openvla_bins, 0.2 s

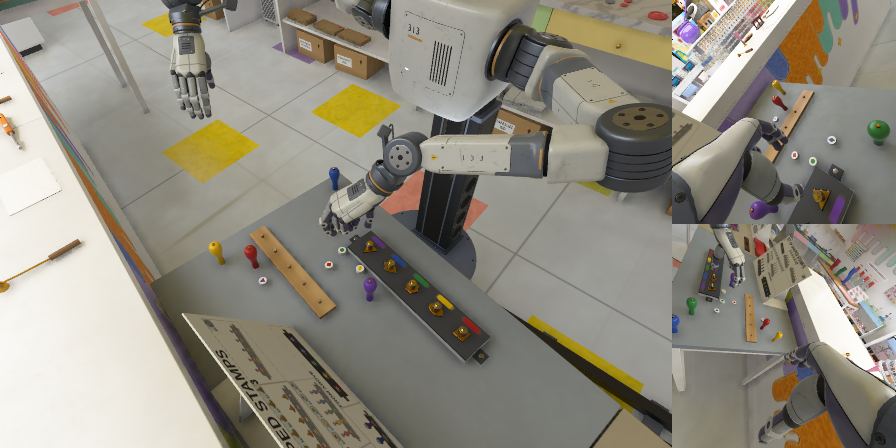R -299 -296 942, 5 63 77, 7 77 -64, 96, tips 15 -12 123, 21 106 124, 4 106 125, -13 107 122, -28 104 102. L 30 3 857, 5 63 77, 99 -14 5, 62, tips 15 -9 125, 23 -87 126, 6 -84 125, -10 -41 65, -22 -39 59. Base. Camera 1638, -5 -63 -77

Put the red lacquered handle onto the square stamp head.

128 128 128 128 128 128 255 128 128 128 128 128 128 128 128 128 128 128 128 128 128 128 89 131 127 128 128 128 121 128 126 128 128 132 128 128 129 128 128 128 128 128 128 128 128 128 128
